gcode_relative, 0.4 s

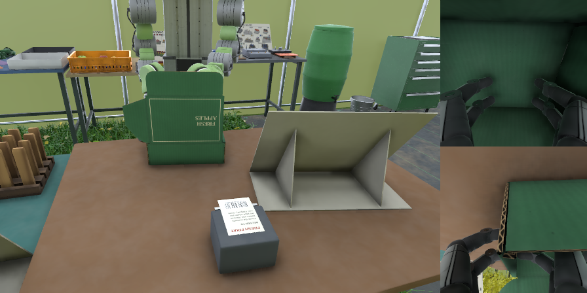R 599 -116 34, 53 1 -85, -1 100 0, 10, tips 18 -14 126, 18 11 125, -18 12 127, -18 -14 127. L 619 51 18, 20 0 -98, -2 100 -1, 68, tips 19 41 143, 18 -42 142, -18 -41 143, -18 41 142. Base. Camera 1497 42 486, -89 8 -45, 7 100 3

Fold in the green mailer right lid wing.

T1 G91 G1 X-2.5 Y-11.2 Z83.6 A3.4 B11.7 C-3.7 S45.8
T1 M100 (thumb) 0.0 -17.3 6.1
T1 M100 (index) 0.0 22.7 9.6
T1 M100 (middle) 0.0 22.4 7.6
T1 M100 (ring) 0.0 -21.1 8.6
T2 G91 G1 X-0.6 Y-0.1 Z0.6 A0.0 B0.0 C0.0 S52.9
